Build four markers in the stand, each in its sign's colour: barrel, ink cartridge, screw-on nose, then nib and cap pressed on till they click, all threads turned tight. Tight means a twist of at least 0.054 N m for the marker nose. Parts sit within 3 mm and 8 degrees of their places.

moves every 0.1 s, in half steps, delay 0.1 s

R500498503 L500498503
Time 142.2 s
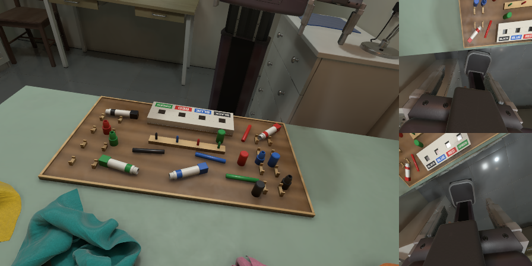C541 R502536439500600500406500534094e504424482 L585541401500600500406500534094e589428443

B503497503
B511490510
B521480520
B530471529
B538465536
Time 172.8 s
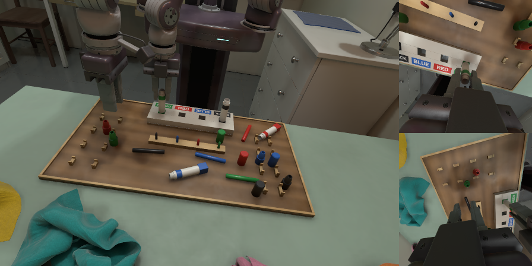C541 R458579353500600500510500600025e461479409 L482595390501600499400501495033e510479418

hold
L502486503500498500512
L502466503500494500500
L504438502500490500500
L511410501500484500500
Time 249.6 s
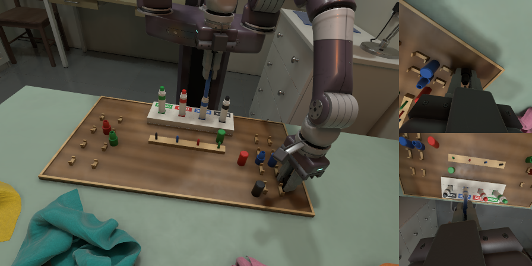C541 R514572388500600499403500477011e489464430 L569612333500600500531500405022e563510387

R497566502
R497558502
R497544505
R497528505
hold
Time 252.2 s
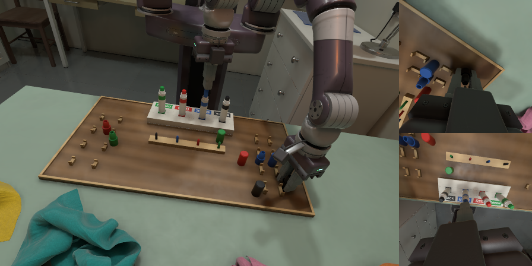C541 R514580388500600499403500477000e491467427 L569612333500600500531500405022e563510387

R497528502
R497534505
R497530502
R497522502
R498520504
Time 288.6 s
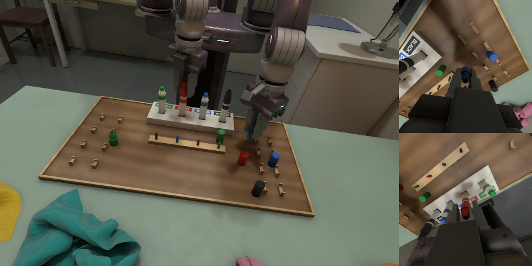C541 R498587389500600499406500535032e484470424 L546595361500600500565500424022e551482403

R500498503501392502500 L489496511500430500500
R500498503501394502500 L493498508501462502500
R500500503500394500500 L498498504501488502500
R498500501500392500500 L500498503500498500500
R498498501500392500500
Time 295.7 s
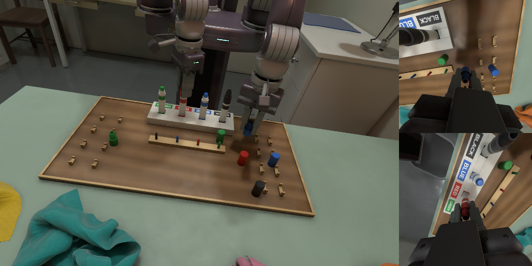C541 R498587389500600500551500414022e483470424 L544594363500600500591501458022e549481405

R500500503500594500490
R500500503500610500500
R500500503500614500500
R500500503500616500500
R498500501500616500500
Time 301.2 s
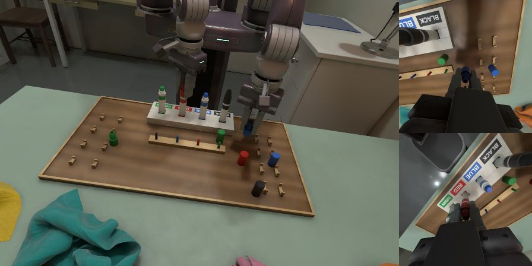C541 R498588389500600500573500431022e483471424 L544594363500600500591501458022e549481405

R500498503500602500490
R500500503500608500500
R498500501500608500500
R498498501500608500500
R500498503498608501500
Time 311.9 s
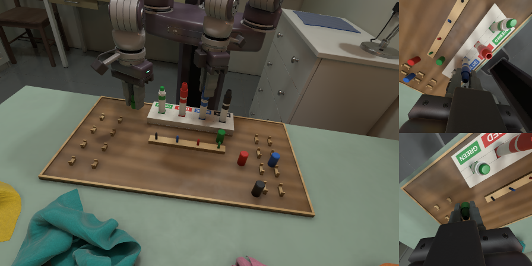C541 R464594377500600499593499463021e464477414 L514585388499600500469500595021e534469423

L500502503499616498500
L500502503500616500500
L501502502500614500500
R501498502 L501502502500614500500
L501502502500616500500
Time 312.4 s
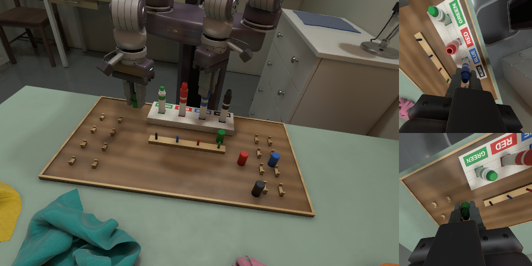C541 R465594378501600500596499473021e464476415 L514585388500600500570500571021e534470422

L500502503500616500500
L500502503500610500500
L502502503500592500500
L502502503500570500500
L501502502500540500500
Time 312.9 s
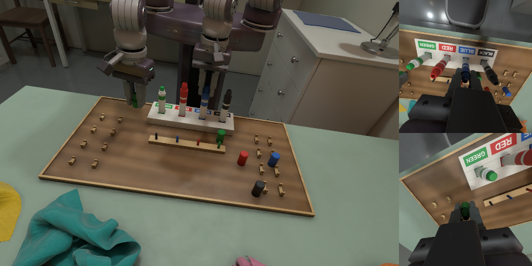C541 R465594378501600500596499473021e464476415 L514585388500600501598500482021e534470422

hold
hold
hold
L502502503500502500511
L502502503500498500500
L500502503500470500500
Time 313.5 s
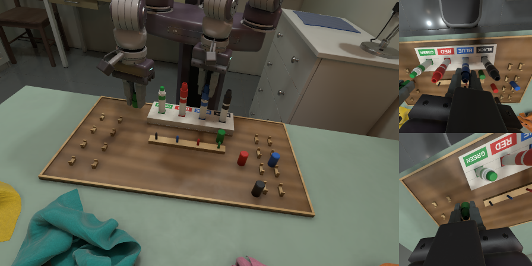C541 R465594378501600500596499473021e464476415 L514585388500600501595500470026e534470422

L500500503498438501500
L501502502497414500500
L501502502500400500500
L501502502500394500500
L501502502500392500500
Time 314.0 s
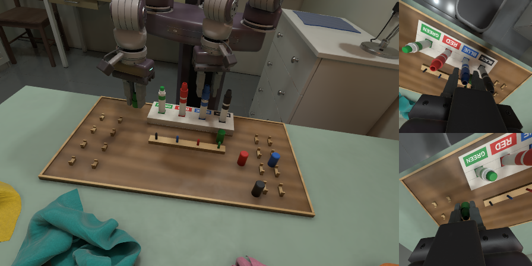C541 R465593378501600500596499473021e464476415 L514586388500600500595500531033e533470422

L500504503500392500500
L501504502500392500500
L501502502500394500500
L501500502500394500500
L500500503500392500500
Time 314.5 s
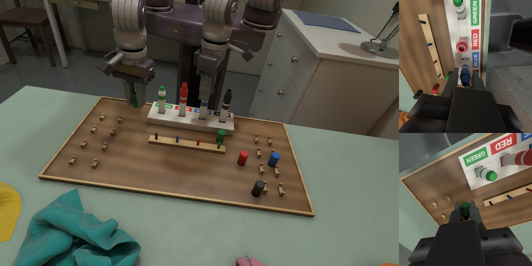C541 R465594378501600500596499473021e464476415 L514587388500600500523500597032e533471421

L500500503500392500500
L501500502500392500500
L501498502500392500500
L501498502500394500500
L501498502500394500500
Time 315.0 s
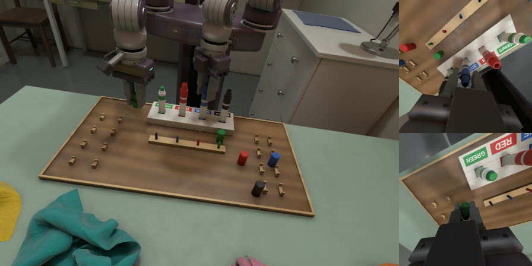C541 R465594378501600500596499473021e464476415 L514587388500600500428500570033e533471421

L501498502500392500500
L500498503498392501500
L500500503498394501500
L501500502500394500500
L500498500500392500500
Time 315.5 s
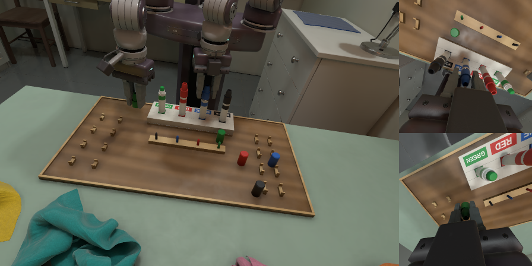C541 R465594378501600500596499473021e464476415 L514587388500600500403500475032e533471421

L500498500500396500500
L501498502500414500500
L501498502498434501484
L500498503498462501500
L501500504500492500500
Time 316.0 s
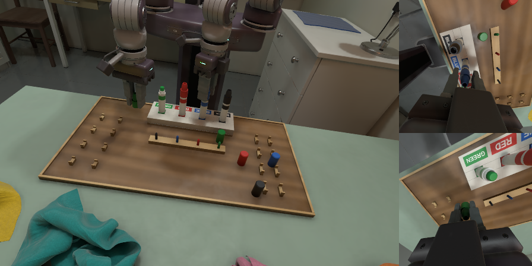C541 R465594378501600500596499473021e464476415 L514587388500600500456500410028e533471421

L501500502500532500500
L501500502500568500500
L501500502500594500500
L501500502500608500490
L501500502500614500500
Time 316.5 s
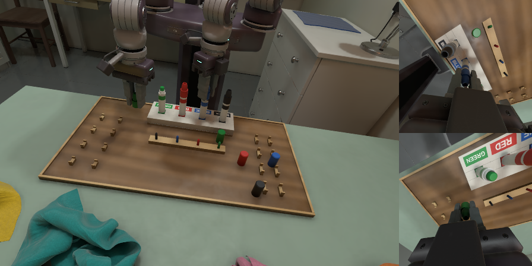C541 R465594378501600500596499473021e464476415 L514587388500600500425500434022e533471421

L500500503500616500500
L500500503500616500500
L501500502499616498500
L501500502499616498500
L501500502500618497500
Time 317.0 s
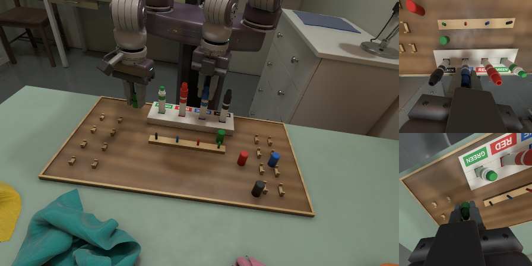C541 R465594378501600500596499473021e464476415 L514587388500600500407500537022e533471421

L501500502502618499500
L501500502500616500500
L501500502500616500500
L501500502499616498500
L501500502499616498500
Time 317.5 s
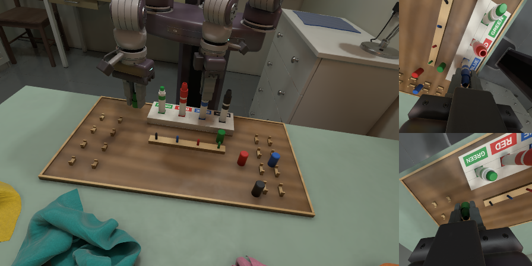C541 R465594378501600500596499473021e464476415 L514588388500600501493499600022e533471421

L501500502500616500500
L501500502500616500500
L501500502498616501500
L501500502498618501500
L500500500500614500500
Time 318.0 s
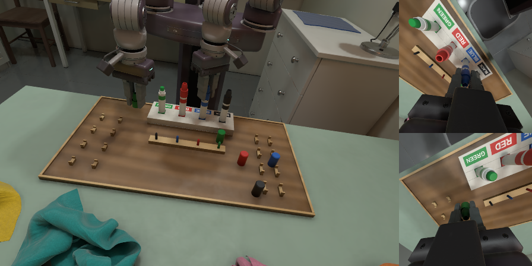C541 R465594378501600500596499473021e464476415 L514588388500600500586500551022e533471421

L500500500500594500500
L501500502500570500500
L501500502498538501500
hold
hold
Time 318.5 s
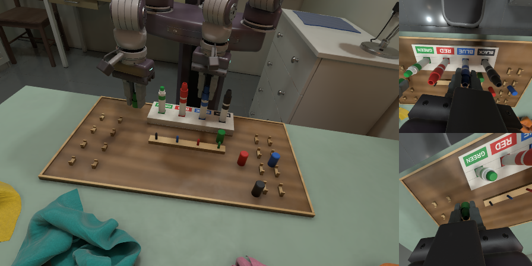C541 R465594378501600500596499473021e464476415 L514588388500600500597500477022e533471421

L500500500500502500510
L500500500500498500500
L500500500500468500500
L501498502500432500500
L500498503500406500500
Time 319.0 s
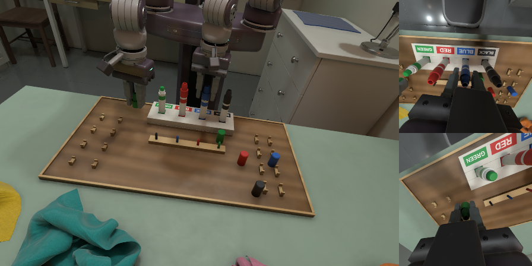C541 R465594378501600500596499473021e464476415 L514588388500600500599500486032e533471421

L500498503498392501500
L501498502499386498500
L501498502500384500500
L501498502500382500500
L501498502500382500500
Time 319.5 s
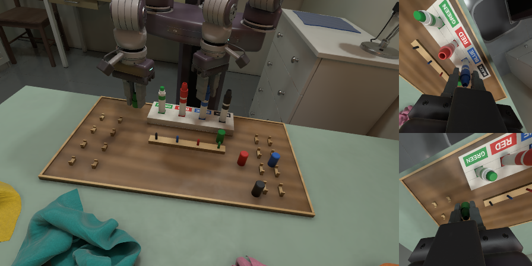C541 R465594378501600500596499473021e464476415 L514588388500600500565500576032e533471421

L500498503500384500500
L500498503500384500500
L501498502500384500500
L501498502500384500500
L501498502500384500500
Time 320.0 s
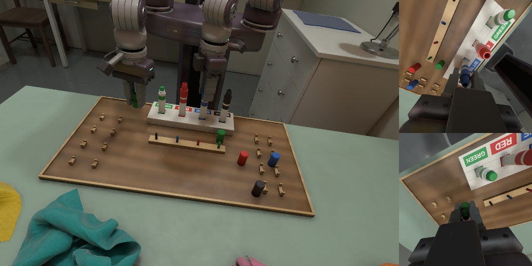C541 R465594378501600500596499473021e464476415 L514588388500600500460500592032e533471421

L501498502500384500500
L500500500500384500500
L498500501500384500500
L500498503498384501500
L501498502498384501500
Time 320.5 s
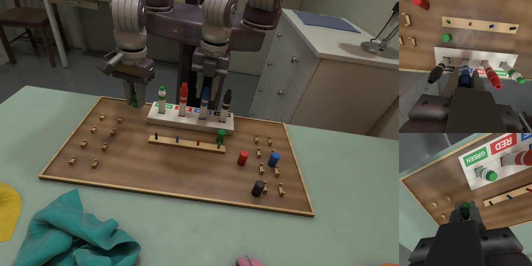C541 R465594378501600500596499473021e464476415 L514588388500600500400500505032e532471421

L501498502500384500500
L501498502500386500500
L501498502500406500500
L500498503500430500484
L500500503498460501500
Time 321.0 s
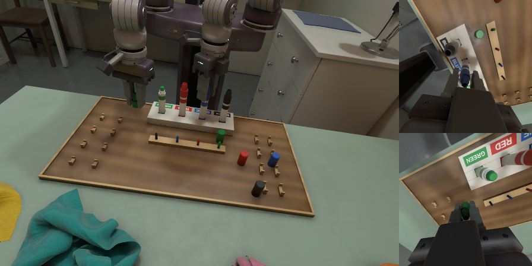C541 R465594378501600500596499473021e464476415 L514588388500600500445500416032e533471421

L501500502498490501500
L501500502500530500500
L501500502500566500500
L501500502500594500500
L501500502500610500490
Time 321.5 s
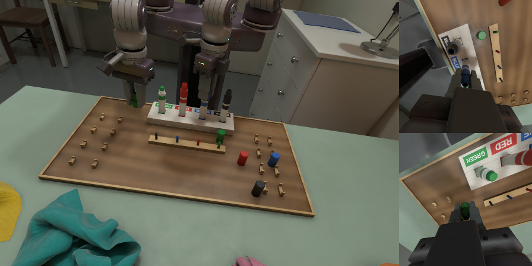C541 R465594378501600500596499473021e464476415 L514588388500600500440500420022e533471421

L501500502500616500500
L501500502500616500500
L501500502499616498500
L501500502499616498500
L501500502500616500500
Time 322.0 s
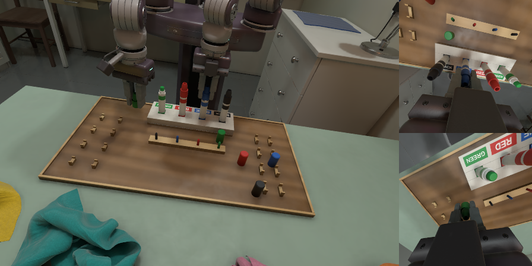C541 R465594378501600500596499473021e464476415 L514588388500600500401500516022e533471421

L501500502500616500500
L501500502499616498500
L501500502499618498500
L501500502500618500500
L501500502500616500500
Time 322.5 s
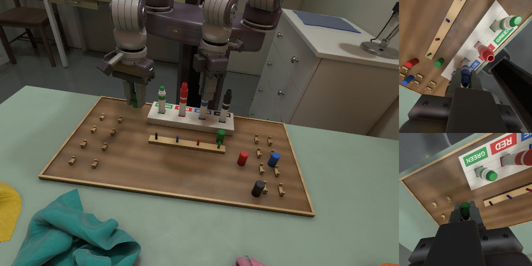C541 R465594378501600500596499473021e464476415 L514588388500600500471500596022e533471421

L501500502500616500500
L501500502500616500500
L501500502500616500500
L501500502498616501500
L501500502498616501500
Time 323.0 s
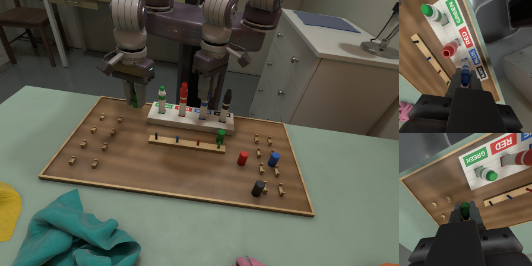C541 R465594378501600500596499473021e464476415 L514588388500600501573499569022e533471420

L501500502499612498500
L501500502499594498500
L501500502500570500500
L501500502500540500500
hold
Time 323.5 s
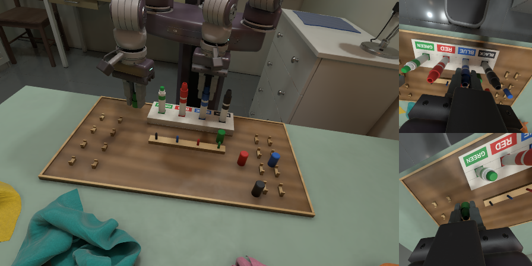C541 R465594378501600500596499473021e464476415 L514588388500600500598500483022e532471420

hold
L501500502500502500510
L501500502500498500500
L500500500500468500500
L498498501500434500500
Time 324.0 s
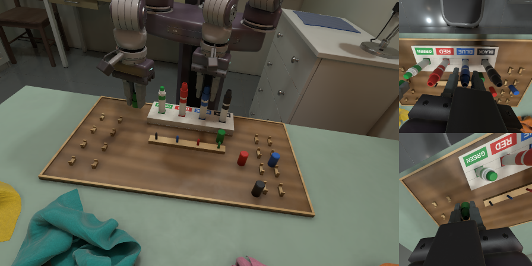C541 R465594378501600500596499473021e464476415 L514588388500600500597500477032e532471420

L500498503498408501500
L501498502498392501500
L501498502500386500500
L501498502500386500500
L501498502500386500500
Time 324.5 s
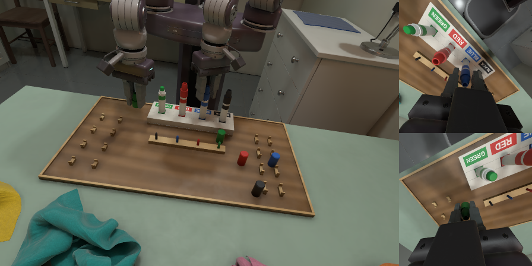C541 R465593378501600500596499473021e464476415 L514588388500600500580500559032e533471420

L501498502500386500500
L500498503500386500500
L500498503500386500500
L501498502500384500500
L501498502500384500500
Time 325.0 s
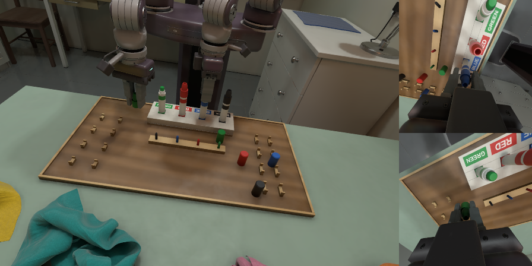C541 R465594378501600500596499473021e464476415 L514588388500600500485500599032e532471421

L501500502500386500500
L501500502500386500500
L500498503500386500500
L500498503498386501500
L501498502498386501500
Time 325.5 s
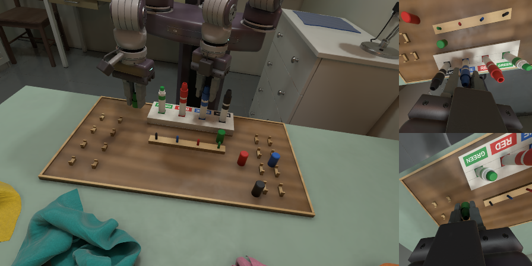C541 R465594378501600500596499473021e464476415 L514588388501600500405501531032e532471420

L501498502501384502500
L501498502500384500500
L501498502500386500500
L500498503498386501500
L500500500498390501500
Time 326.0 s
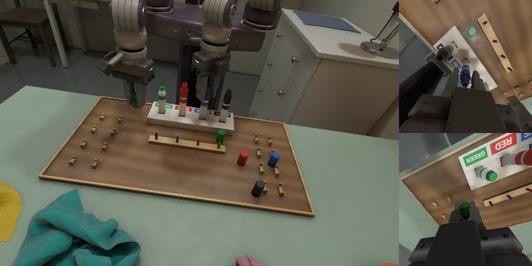C541 R465594378501600500596499473021e464476415 L514588388501600500429501430032e532471420

L501500502500408500500
L501498502500430500484
L500498503500460500500
L500498503500490500500
L501498502500528500500
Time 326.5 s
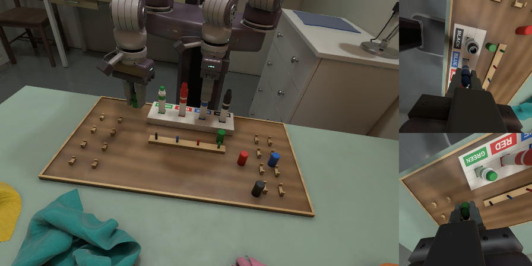C541 R465594378501600500596499473021e464476415 L514588388500600500496500400022e532471420

L501498502500562500500
L501498502500588500500
L500500503500602500490
L500500503500608500500
L501498502500610500500
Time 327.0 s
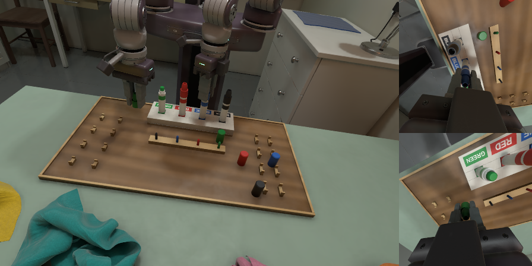C541 R465594378501600500596499473021e464476415 L514588388500600500440500420022e532471420

L501498502500608500500
L501498502500608500500
L501500502500608500500
L501500502500608500500
L501498502499608498500
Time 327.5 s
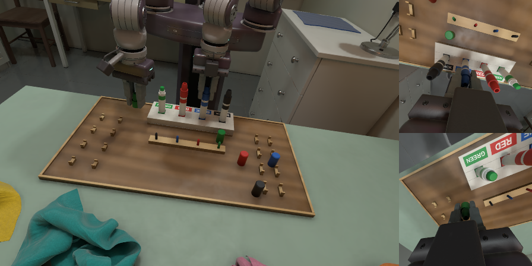C541 R465594378501600500596499473021e464476415 L514588388500600500401500512022e533471420

L501498502499610498500
L501500502499610498500
L501500502500608500500
L501498502500608500500
L501498502499608498500
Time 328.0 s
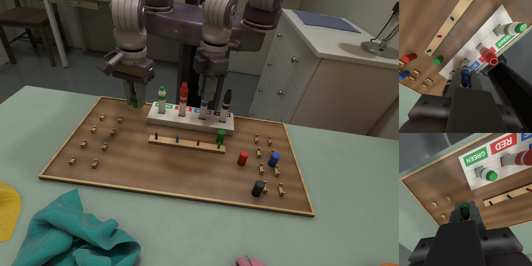C541 R465594378501600500596499473021e464476415 L514588388500600500460500592022e532471420

L501500502499608498500
L501500502500610500500
L501498502500610500500
L501498502498608501500
L501500502498608501500
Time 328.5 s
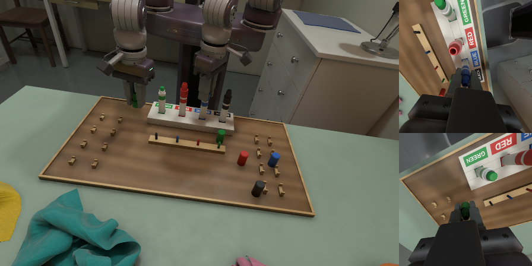C541 R465594378501600500596499473021e464476415 L514588388500600501559499581022e532471420

L501500502499606498500
L500500500499592498500
L501498502500576500500
L501498502500560500500
L500498503500546500500
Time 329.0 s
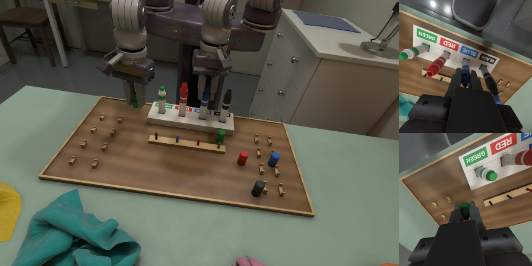C541 R465594378501600500596499473021e464476415 L514588388500600500600500505023e532471420

L500498503500532500500
L501498502500522500500
L501498502500512500500
hold
hold
